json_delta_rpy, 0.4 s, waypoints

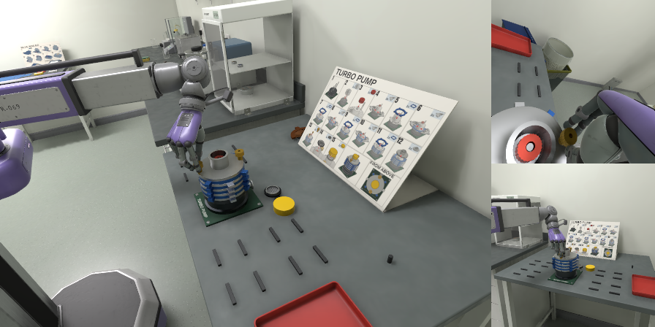R 542 -375 152, 1 -1 -100, -81 -58 0, 15, tips 6 32 121, 25 62 123, 6 62 122, -8 30 73, -16 31 63. Base. Camera 359 -954 516, 41 73 -54, 83 -55 -11

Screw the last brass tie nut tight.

{"arm": {"position": {"x": 1.7, "y": -1.2, "z": 0.4}, "rotation": {"roll": 0.2, "pitch": 0.7, "yaw": -9.7}, "grip": 0.22, "thumb": {"thumb_x": 2.8, "thumb_y": -3.6, "thumb_z": -0.3}, "index": {"index_x": 0.1, "index_y": 2.9, "index_z": 0.1}, "middle": {"middle_x": 0.0, "middle_y": 4.4, "middle_z": -0.6}, "ring": {"ring_x": 0.0, "ring_y": 0.0, "ring_z": 1.0}, "little": {"little_x": 0.0, "little_y": 0.1, "little_z": 1.4}}, "base": {"forward": 0.1, "left": 0.1, "turn_left": 0.0}}
